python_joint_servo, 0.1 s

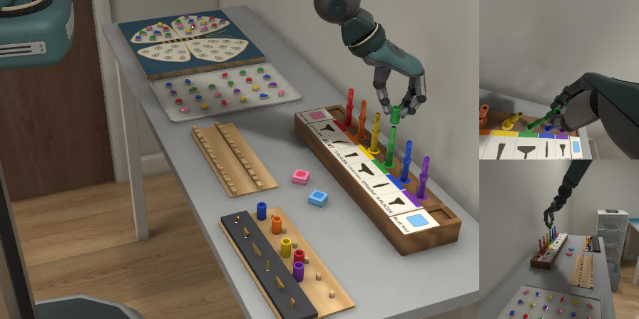R joints 17 54 87 0 2, 703 -180 169, 3 1 -100, 95 -31 3, 9, tips 15 35 124, 22 58 125, 4 59 125. Torso joints 776. Base. Camera 211 -1149 747, 17 82 -55, 98 -21 -1
arm.servo_j([0.297, 0.947, 1.522, -0.003, 0.027])
arm.gripper.move(0.009)
arm.move_thumb(0.015, 0.035, 0.124)
arm.move_index(0.022, 0.058, 0.125)
arm.move_middle(0.004, 0.059, 0.125)
torso.move(0.776)
base.move(0.000, 0.000, 0.000)

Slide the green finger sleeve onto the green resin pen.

arm.servo_j([0.299, 0.965, 1.516, -0.013, 0.033])
arm.gripper.move(0.000)
arm.move_thumb(0.016, 0.045, 0.121)
arm.move_index(0.021, 0.051, 0.123)
arm.move_middle(0.005, 0.055, 0.123)
